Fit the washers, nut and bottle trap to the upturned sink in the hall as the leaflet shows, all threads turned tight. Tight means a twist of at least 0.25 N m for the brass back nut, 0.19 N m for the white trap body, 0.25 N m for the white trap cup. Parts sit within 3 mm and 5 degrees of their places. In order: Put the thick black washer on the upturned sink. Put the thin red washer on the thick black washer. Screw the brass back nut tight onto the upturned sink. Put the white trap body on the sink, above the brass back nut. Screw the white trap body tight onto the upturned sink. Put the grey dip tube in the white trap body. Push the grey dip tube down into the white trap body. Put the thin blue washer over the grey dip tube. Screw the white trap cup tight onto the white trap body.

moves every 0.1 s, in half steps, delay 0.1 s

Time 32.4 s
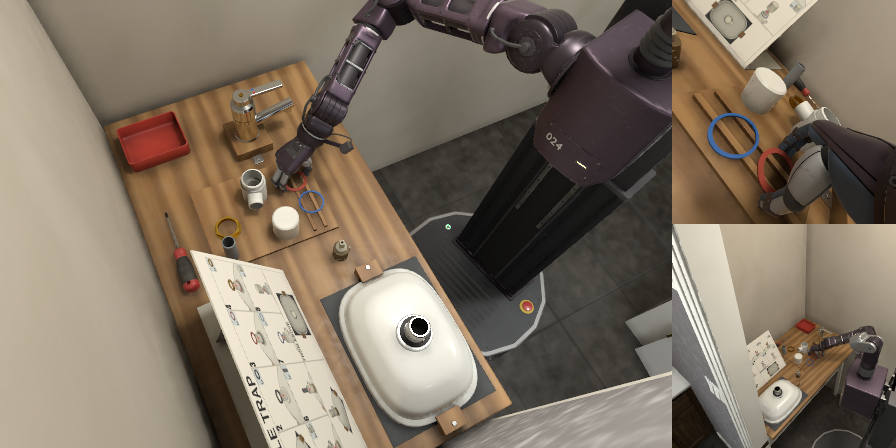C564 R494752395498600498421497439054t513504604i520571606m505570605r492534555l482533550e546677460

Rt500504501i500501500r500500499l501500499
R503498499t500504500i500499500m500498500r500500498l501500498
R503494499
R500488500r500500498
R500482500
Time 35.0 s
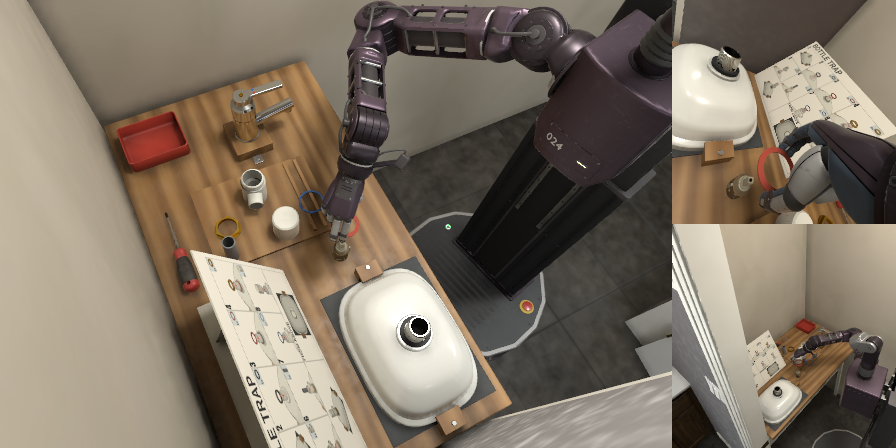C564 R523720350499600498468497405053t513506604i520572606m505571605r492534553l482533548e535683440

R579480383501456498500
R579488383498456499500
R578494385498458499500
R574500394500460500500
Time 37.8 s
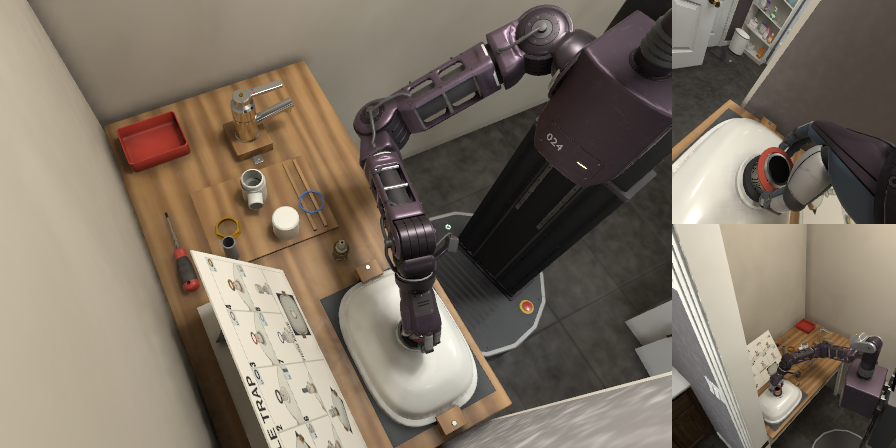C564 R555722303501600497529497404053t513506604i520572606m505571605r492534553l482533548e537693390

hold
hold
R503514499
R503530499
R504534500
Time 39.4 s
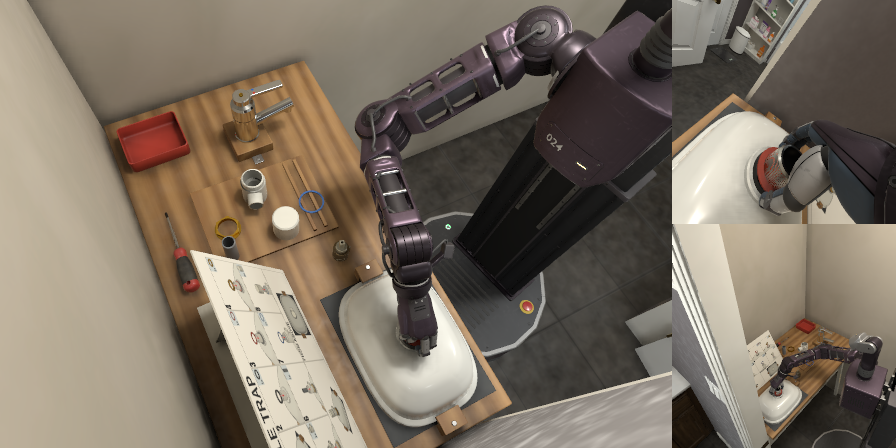C564 R555728303501600497529497404054t513505604i520572606m505571605r492534553l482533548e538695391

R503474499t500491500i500509500m500511500r500500501
R497456503500502500500t500493500m500508500r500500502l500500501
R476444516500512500500
R450446534500526500500l500500501
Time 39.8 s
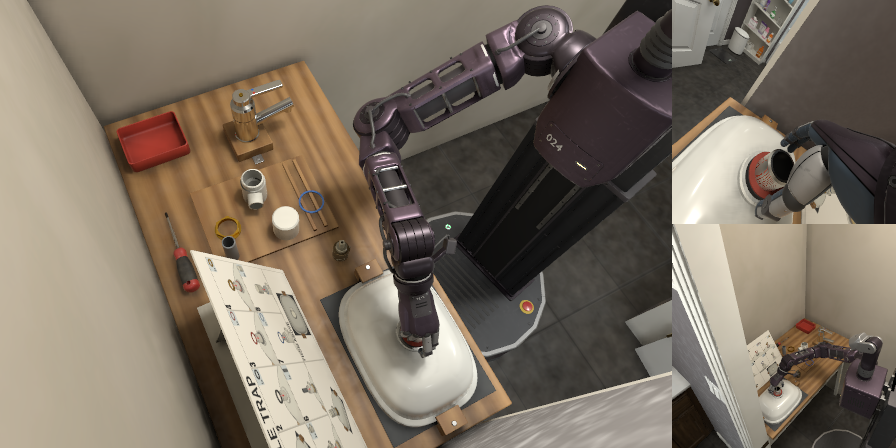C564 R554723303501600497528497404071t513497604i520581606m505581606r492534554l482533548e537693390

R418466554500544500500r500500501l500500501
R397490569502556501500l500500501
R383508578502562501500
R380514579502564501500
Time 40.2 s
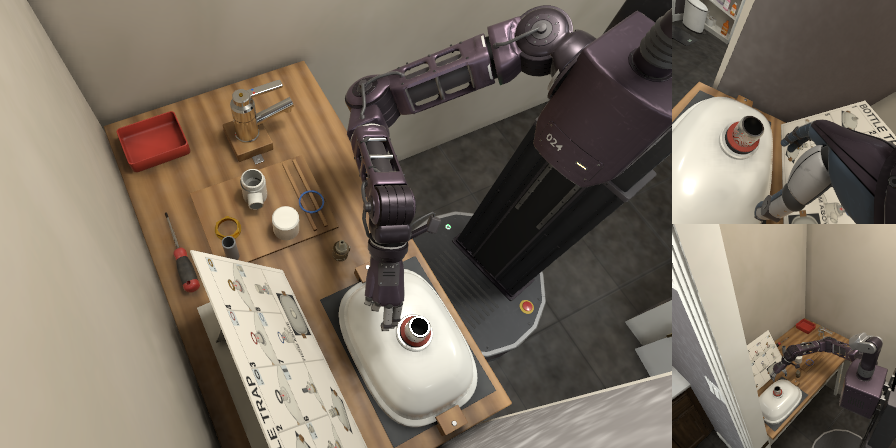C564 R537717315500600498497498400072t512497604i520581606m505581605r492534555l482533550e533690401

R378516581502566501500
R378514579502564501500
R378514579502564501500
R377514578502566501500
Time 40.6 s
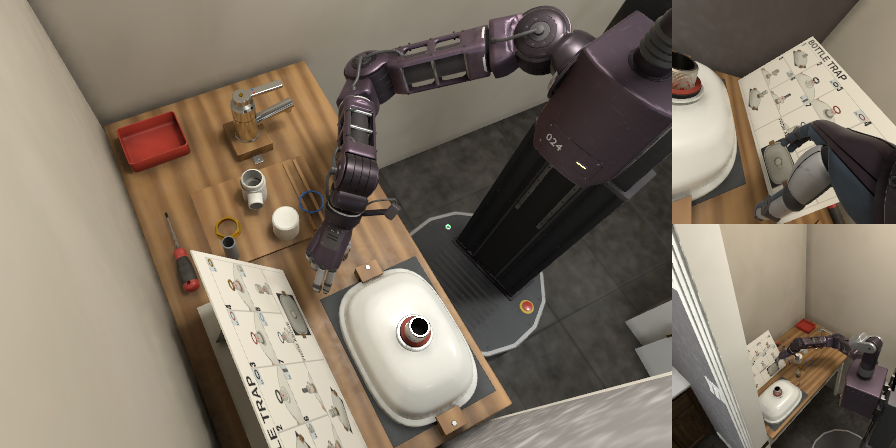C564 R512720331499600499454498411072t512497604i520581606m505581605r492534555l482533550e532689416

R377516578502564501500
R375516577502564501500e498488521
R377516576500564500500
R377514576500564500500
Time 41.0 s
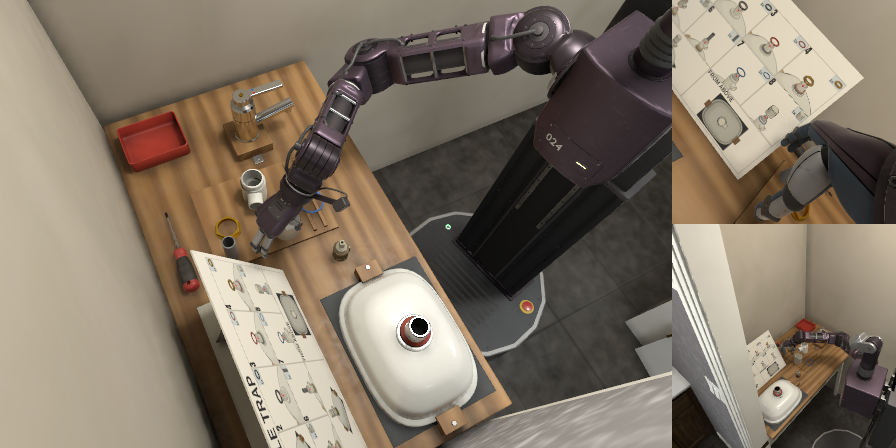C564 R487724346500600500420500440072t513497604i520581606m505581605r492534555l482533550e532687423

R383520572502562501500
R392530565502556501500
R418550549502542501500
R446568532502528501500
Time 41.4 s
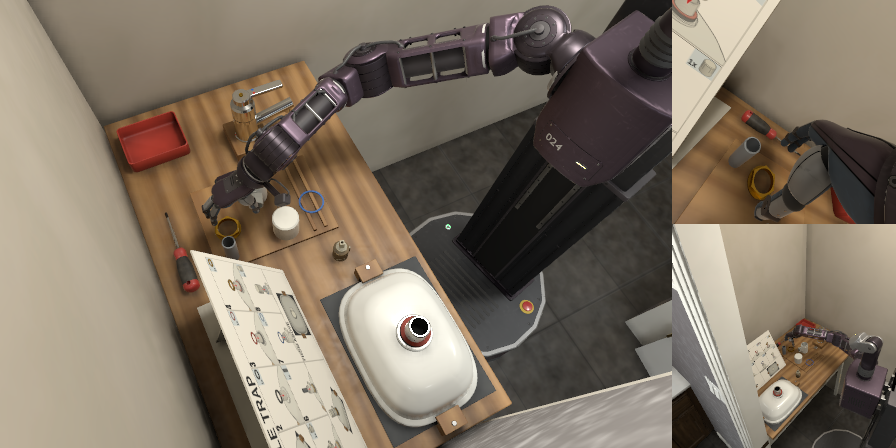C564 R464729361501600500403501476072t513497604i520581606m505581605r492534555l482533550e531686419

R475576514501514503500
R494572504
R503556497
R505538498500500500500
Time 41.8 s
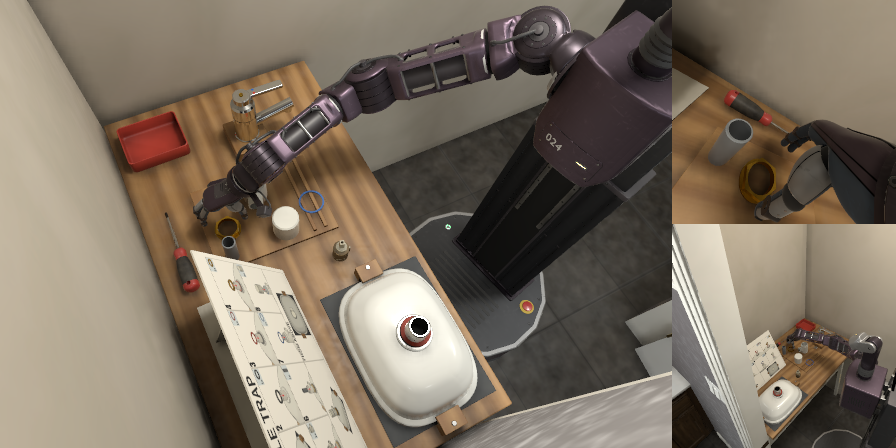C564 R459743364500600500401500485072t513497604i520581606m505581605r492534555l482533550e532690413

R503520497
R503508499
hold
hold
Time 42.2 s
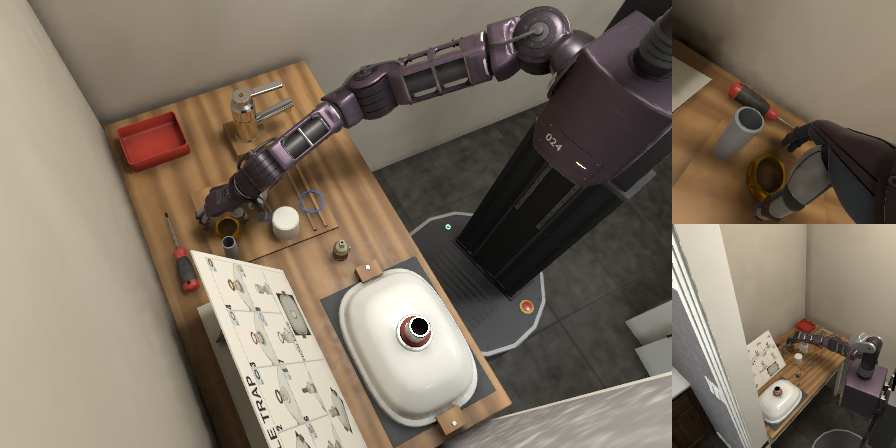C564 R459747364500600500401500485072t513497604i520581606m505581605r492534555l482533550e533692411

hold
R503508499t500505500i500496500m500496500
R503516499
R503522499t500502500i500501500m500499500
R503518499t500508500i500497500m500496499r500500499l500500499
R502512501t500501500i500501500m500500499r500500501l501500500
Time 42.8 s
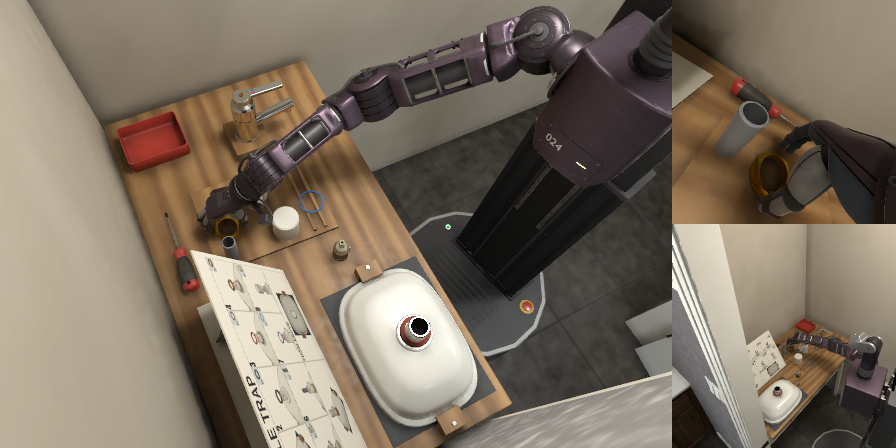C564 R459750364500600500401500485064t513501604i520578606m505578605r492534555l482533550e534693409

R502504501t500506500i500497500m500497500r500500499
Rt500497500i500499500m500500501r500500501l500500501
hold
Rm500501500
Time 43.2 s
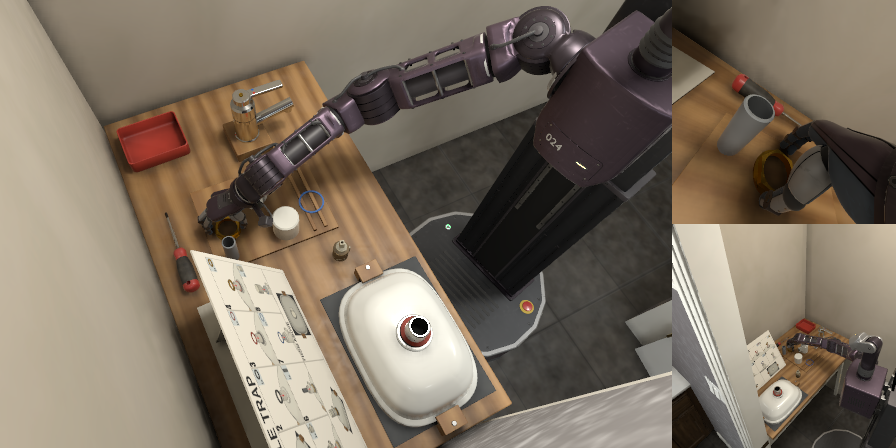C564 R459752364500600500401500485058t513505605i520576606m505576605r492534555l482533550e534693409

hold
hold
Rt500505500i500497500m500495500
hold
Ri500496500m500495500
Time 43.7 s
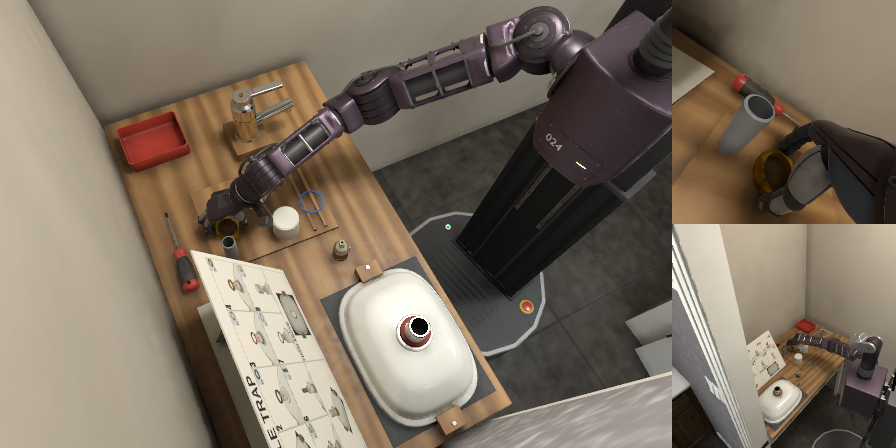C564 R459752364500600500401500485057t513504605i520575606m505574605r492534556l482533550e534693409

Rt500504500i500496500m500495500
Rt500504500i500496500m500495500
Rt500504500i500496500m500495500
Rt500504500i500496500m500495500
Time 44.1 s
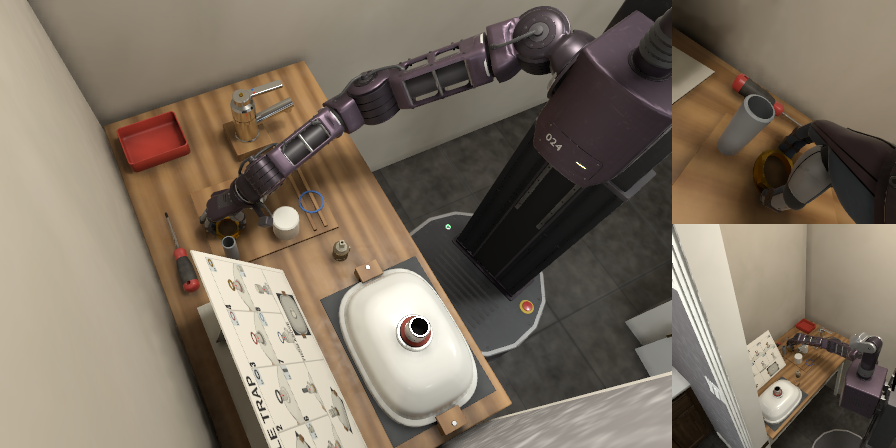C564 R459752364500600500401500485048t513509605i520570606m505568605r492534556l482533550e534693409

Rt500499500i500496500m500500499
Ri500495500
Rt500504500i500499500m500497500r500500499
Rt501515498i499496499m500493499r500500498l500500498
Rt501523496i499492498m500489498r500500497l501500498
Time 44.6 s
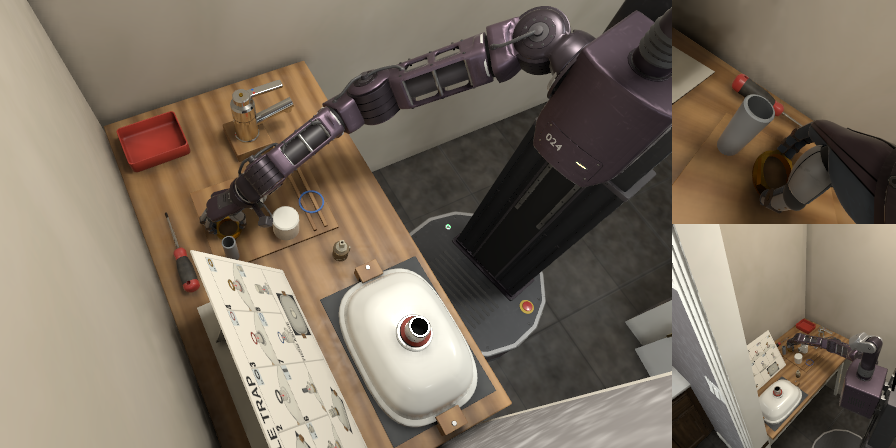C564 R459752364500600500401500485046t513508605i520566606m505567605r492534556l482533550e534693409

R503496499t501524495i499490498m500489497l501500498
R503492499t501524495i499488498m500487496r500500498l501500498
R503484499r500500498
R502476501m499487497r500500498l500500498
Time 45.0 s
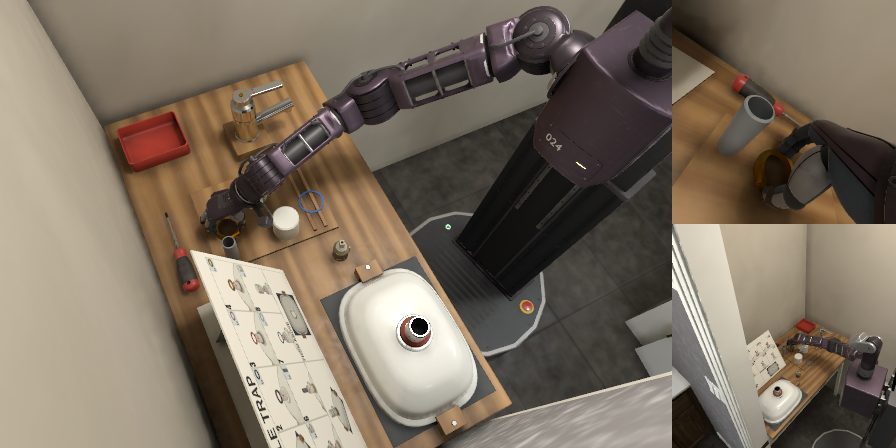C564 R459751364500600500401500485043t513511604i520566605m506566605r492534553l483533548e534693409

R504472501r500500498l500500498
R504470501
R503474499r500500498l500500498
R503480499
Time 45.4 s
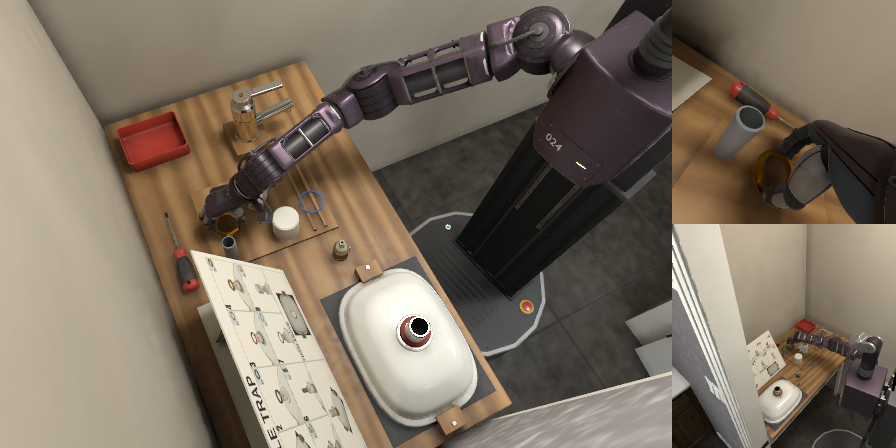C564 R459747364500600500401500485043t513511604i520566605m505566605r492533550l482533545e533692411

R503486499
Rr500501499l500501499
hold
hold
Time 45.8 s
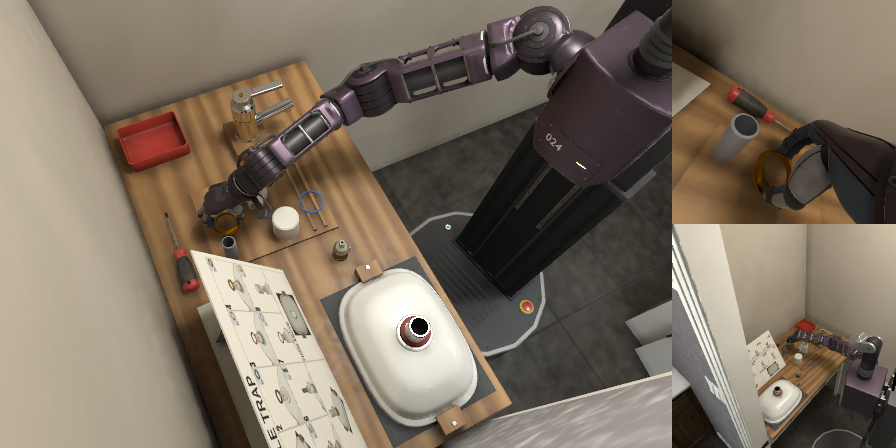C564 R459744364500600500401500485043t513511604i519566605m505566605r492534549l482533544e533691412

R502480501r499501499l500501499e494488509
R503456499e492480514
R510428496499496502500e490474526
R524416488500488500500
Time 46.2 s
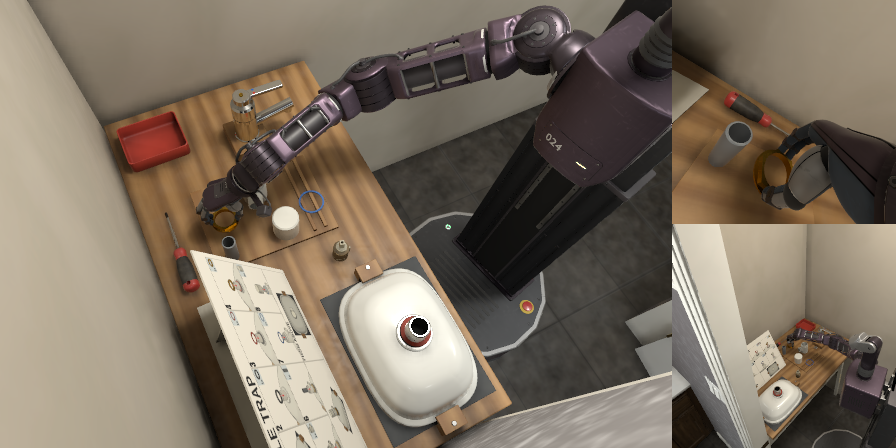C564 R459739364500600500401500485043t513511604i519566605m505566605r491535548l482535543e532689413

R556420473500470500500r500501499
R587438455500452500500
R614458442500438500500
R623472435501432498500
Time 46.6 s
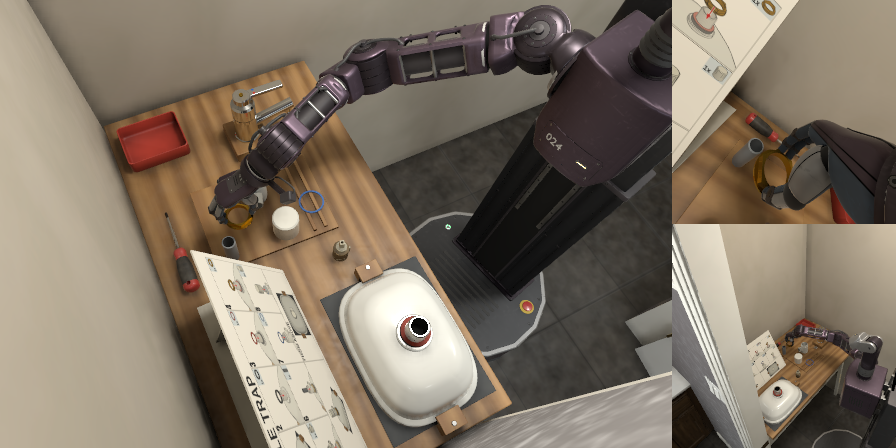C564 R471725357499600500407499463043t513511604i519566605m505566605r491536547l482535543e531686421

R626478432503428499500
R627480430501426498500e500496506
R628480428501426498500e496494494
R623480428501426498500
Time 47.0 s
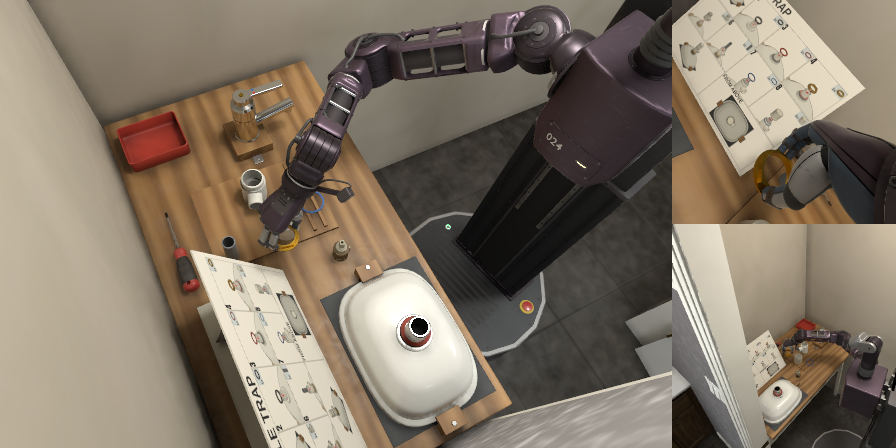C564 R495720344499600501435500424043t513511604i519566605m505566605r491536547l482535543e532686425

R622478426501426498500
R623478424501424498500
R622478421498424499500
R621478417498422499500e494492424
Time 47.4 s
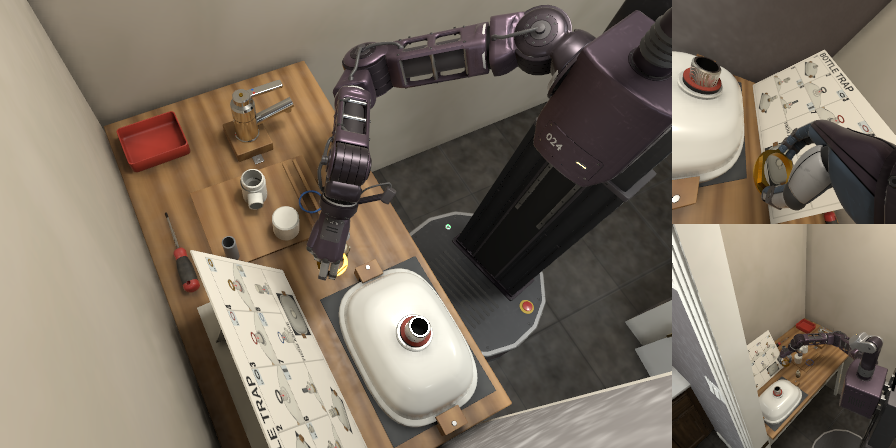C564 R519716330499600501481501402042t513511604i519566605m505566605r491536547l482535543e531686418

R617476417500424500500e493480415
R612476418500426500500e496472406
R603480425501432498500e502470408
R591484433501440498500e509474413
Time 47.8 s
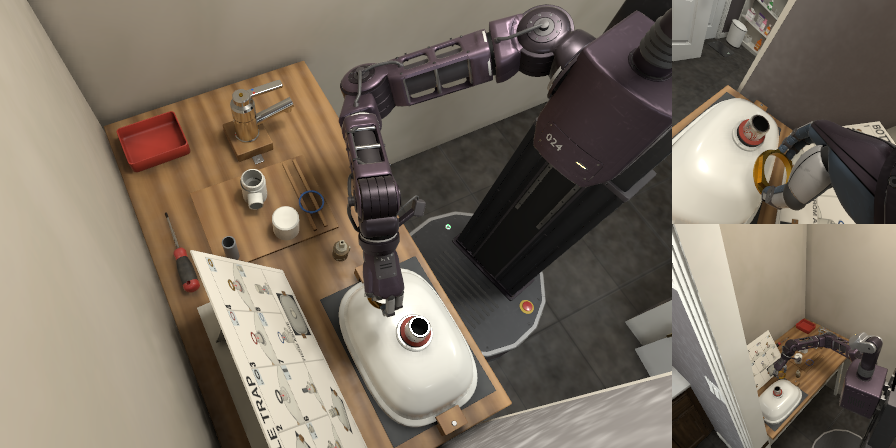C564 R541712314498600500531501405042t513511604i519566605m505566605r491536547l482535543e530683402

R573492447500452500500e509474428
R559500459498462499500e511482444
R538510474498476499500
R520516488500488500500
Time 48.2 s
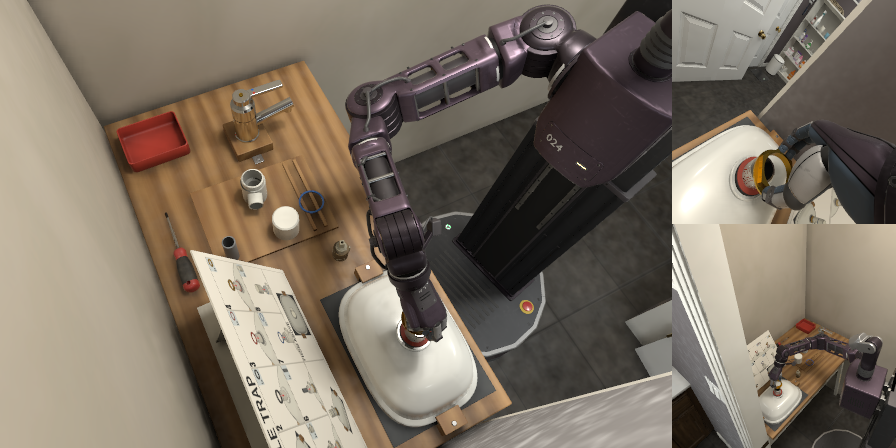C564 R554711304499600500560501420042t513511604i519566605m505566605r491536547l482535543e532678387

R507514498
R503506499t500523495m500486496
R503502499
hold
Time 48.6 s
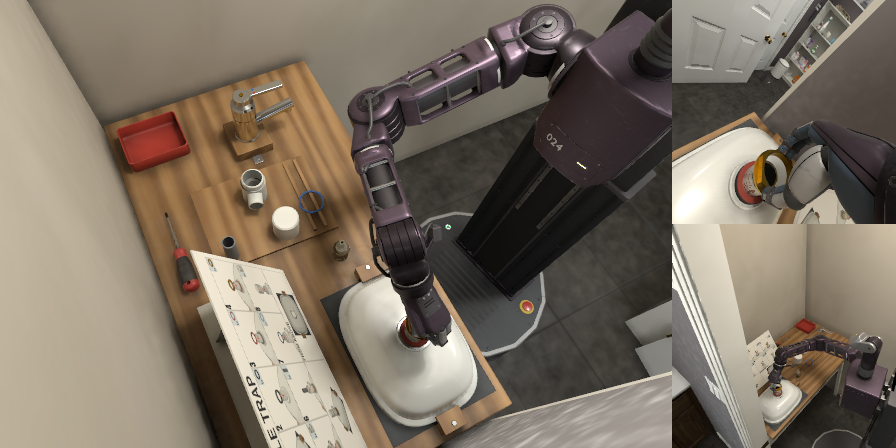C564 R555714303499600500562501422043t512511604i519566605m505566605r491536547l482535543e533679384

hold
hold
R502504501
R502512501
R502516501
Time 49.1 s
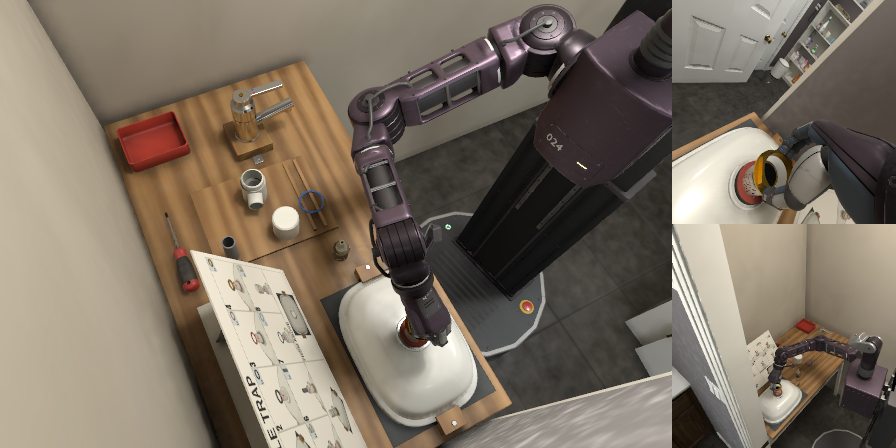C564 R556714303499600500562501422043t512511604i519566605m505566605r491536547l482535543e533679384

R504516500
R504516500
R504516500
R503522499
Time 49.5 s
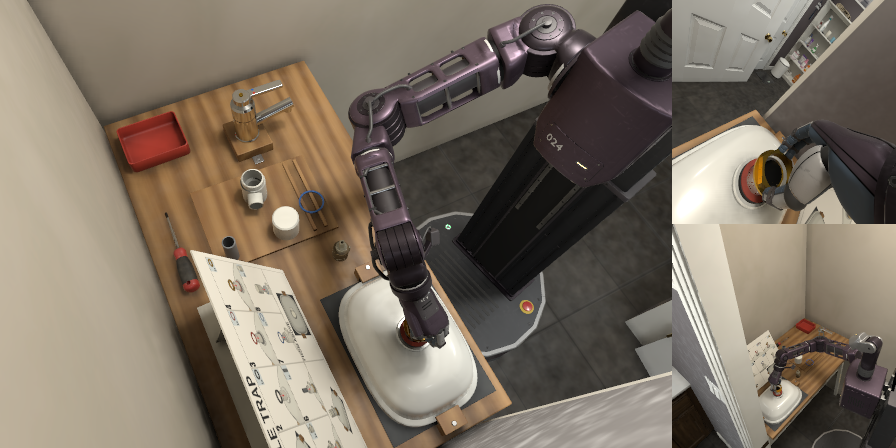C564 R556718303499600500562501421043t512511604i519566605m505566605r491536547l482535543e533681385

R503526499t502524496i500489499
R503526499
R502518501499504502500
R503510499499522502500
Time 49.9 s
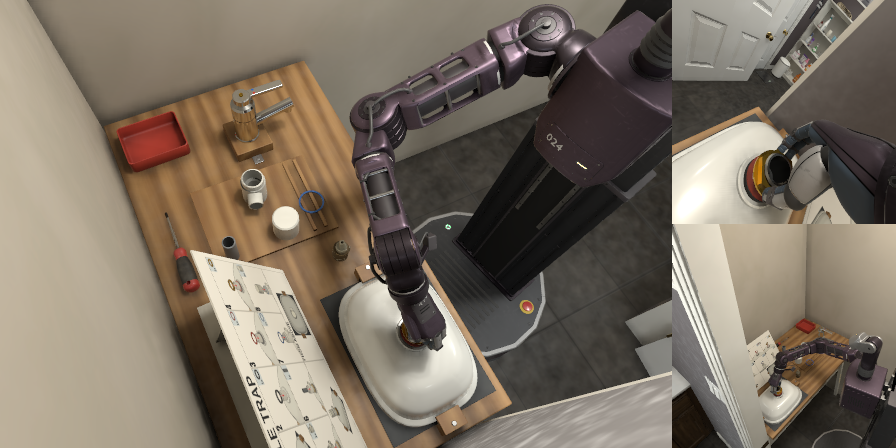C564 R556723303499600500562501422043t512511605i520566605m505566605r491536547l482535543e534683385

R502502501500546500500
R502500501500566500500
R502500501500576500500
R500500500500574500500
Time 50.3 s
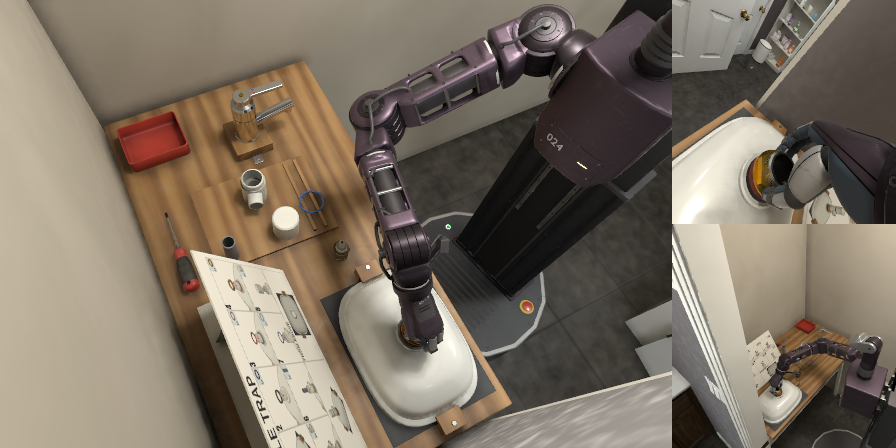C564 R556724303499600501539501408042t512511605i521566606m506566605r491536547l482535543e534685388

R501500498500564500500t503524495
R503500499500540500500
hold
hold
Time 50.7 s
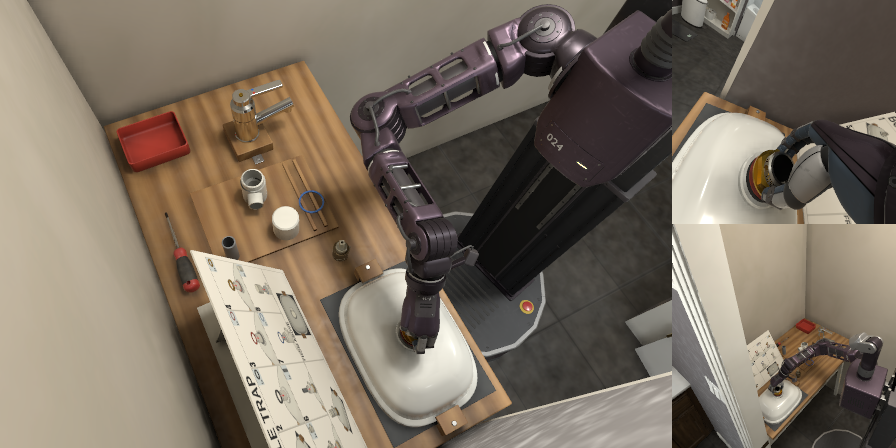C564 R555724303499600501498501400042t512511605i521566606m506566605r491536547l482535543e535688389

hold
R509498499493492502500t502512498i499495499m500493498
R517498496488482502500t499500500i500499500m500499500
R527498491489476506500t500498500i500502500m500502500
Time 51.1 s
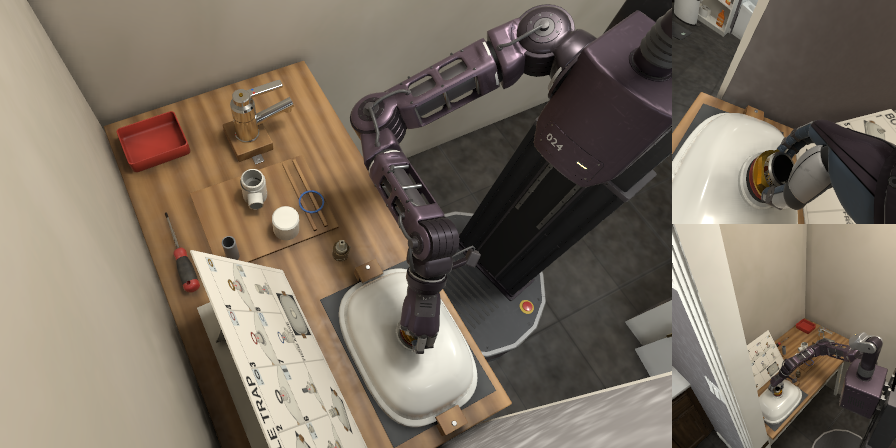C564 R556724303499600499498499400043t512510605i520566606m505566605r491536547l482535543e535688389

R537498482493476512500t501497500i501505500m500505500
R540500471500476517500t502493500i500511500m500511500r500500501l500500501
R535502460507478520500t503489500i500515500m500514500r500497503l500499504
R523506453518478514500m500511500r500499505
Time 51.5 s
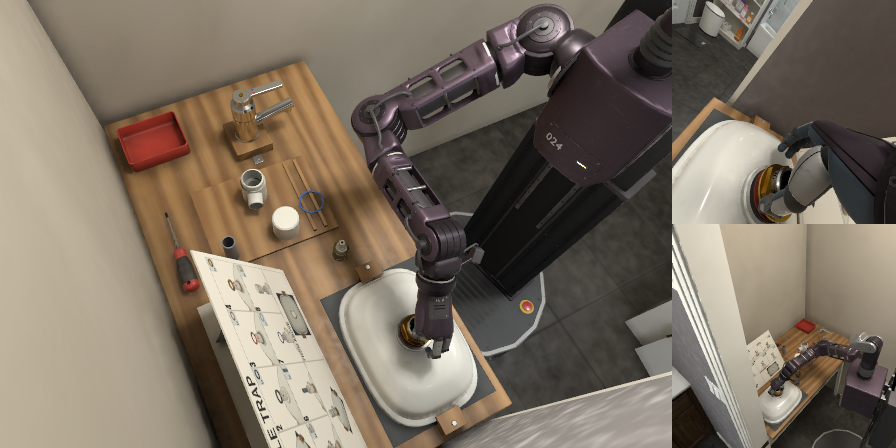C564 R561724300492600494514495401058t512501604i521571606m505571605r491536547l482535543e536688387

R512508453525478503500r500499503l500499502
R498506456524478493500t499504501r500500502l501499503
R486504460520478487500t495508502i499500500r500500502
R474502468514478480500t492508502l501499502
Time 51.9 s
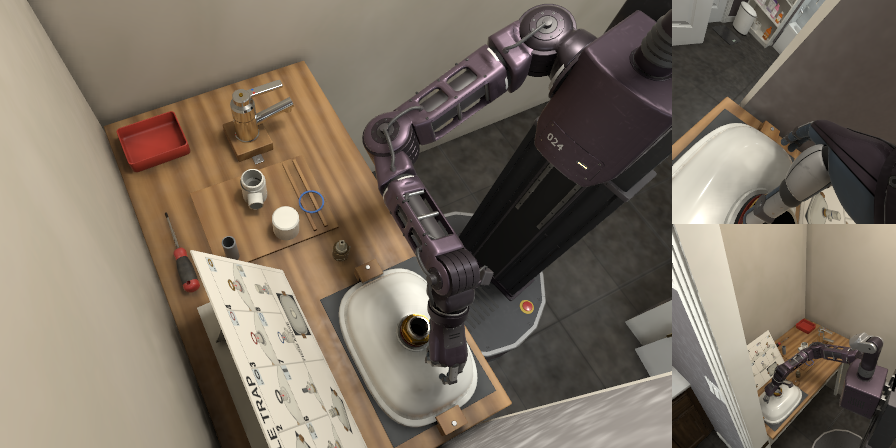C564 R564725292489599507529510405081t521488603i521582606m506582605r492534551l482533547e540683373

R465502480510478476500t486507501r500500502l500500502
R460500497501478475500t483502500r500500502
R462496515493478476500t484497498
R470492531483478478500t489492498r500500501
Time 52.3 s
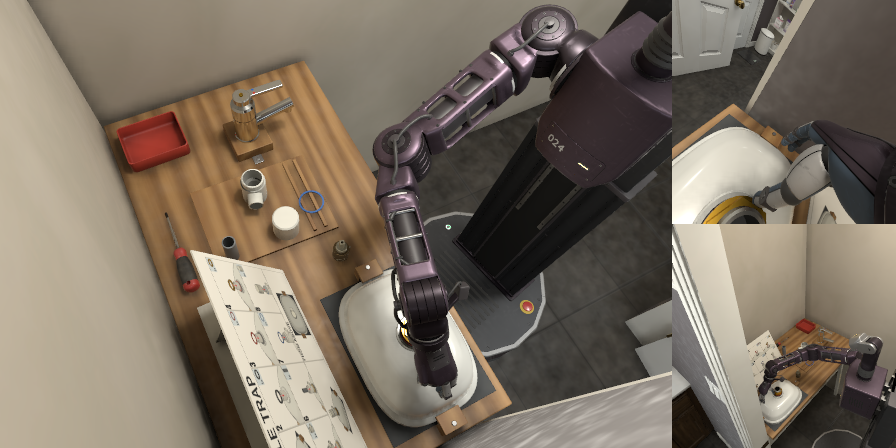C564 R560725287502599513544511411065t516505606i520582606m506582605r492534554l482533550e543681367

R481490542479478483500t494490498r500500501
R492492546476482490500t499491498
R503494546475486497500t503492499e475524568
R516496541476494506500t506493499e477518564
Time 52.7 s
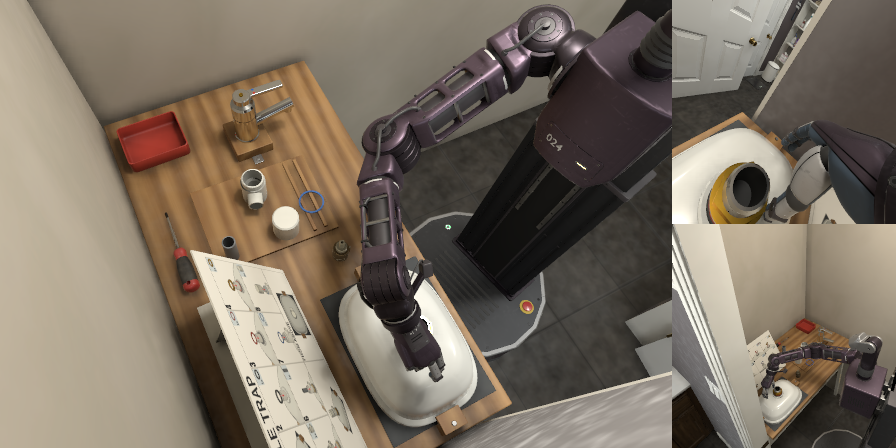C564 R555724293513599501556494418071t503499604i520582606m506582605r492534555l482533550e539686376

R526496536480498512500t508496500
R537500526486502518500t509498501
R542502514492502520500t509501502
R546504499499502523500t508504502
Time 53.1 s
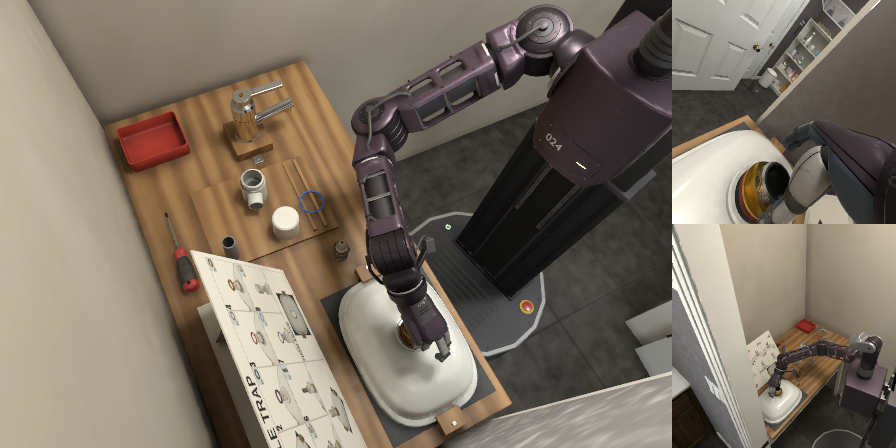C564 R559723300505599488560487421079t507491602i520582606m506582605r492534555l482533550e536689388

R542506487506502522500t507507502
R537508476512502520500t505509502
R529508466517502516500t502509502
R516506459522502509500t499509501
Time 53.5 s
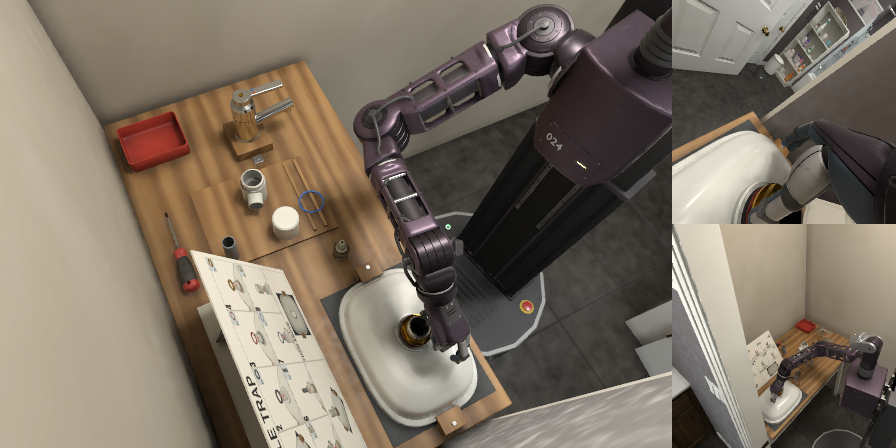C564 R566724299491599490560498420078t517491604i520582606m506582605r492534555l482533550e537688383

R504506458525500503500t496508501
R490506461522500494500t494506501
R479504466520502488500t492503501e520470450
R467500474514502482500t491500500e512472464
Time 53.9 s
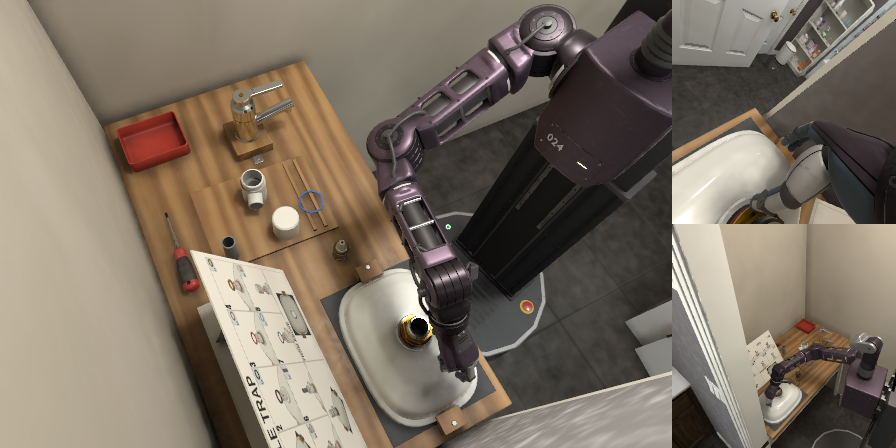C564 R568726292488599506559512420069t520501605i520582606m506582605r492534555l482533550e542684370

R459496484508500480500t491496499e506480479
R458494498501500477500t493494499
R461494512494502476500t495491498
R464492525487502480500t497490498
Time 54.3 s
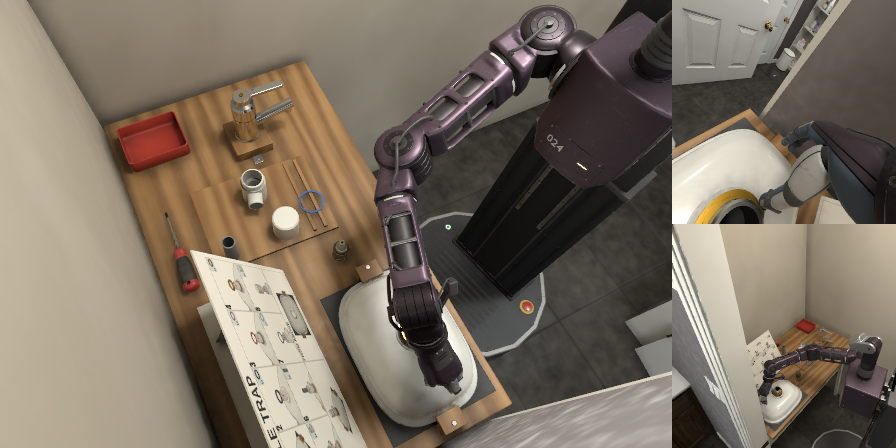C564 R561725288502599513560509421065t511505606i520582606m506582605r492534555l482533550e544680366

R471492534483502484500t500489498
R486492542478502491500t503491499
R498492544477502497500t505492499
R512494541478502506500t507494500
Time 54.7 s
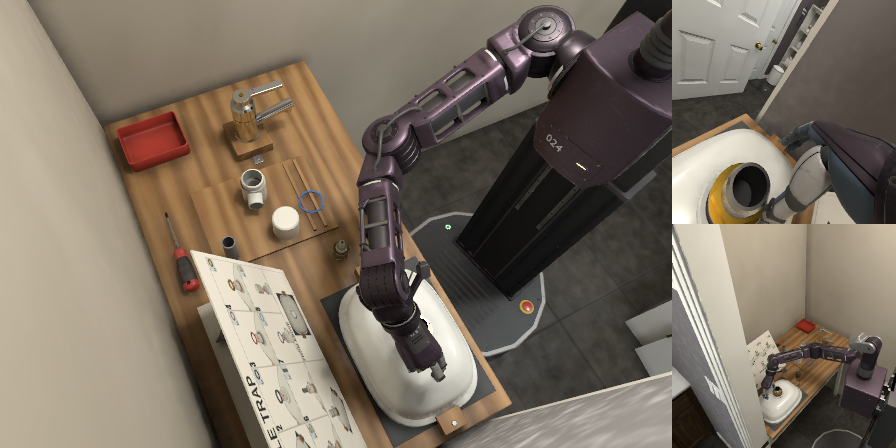C564 R556724293513599502559494420073t506497604i520582606m506582605r492534555l482533550e539684375

R523498535480502512500t508497500
R535500527484502517500t508500501
R543502517490502520500t507503501
R545504501497502523500t506506501
